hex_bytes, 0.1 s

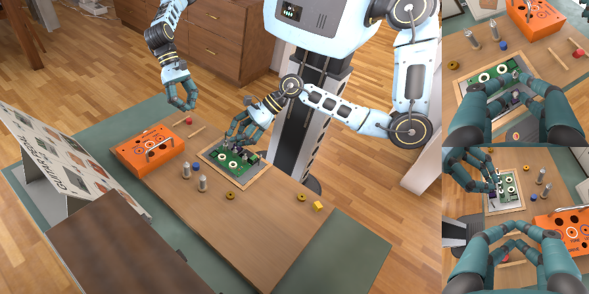R -77 532 706, 39 77 -51, -80 1 -60, 0, tips 19 -6 130, 19 7 130, -19 6 130, -19 -7 130. L 76 584 627, -65 72 -22, -30 1 95, 8, tips 19 12 131, 19 -12 131, -19 -12 131, -19 13 131. Base. Camera 665, 4 71 71, 100 -5 0

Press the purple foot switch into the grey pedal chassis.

800800800800800800FFF800800800800800800800800800800800800800800800800800800EC4800800800800800800800800800800800800800800800
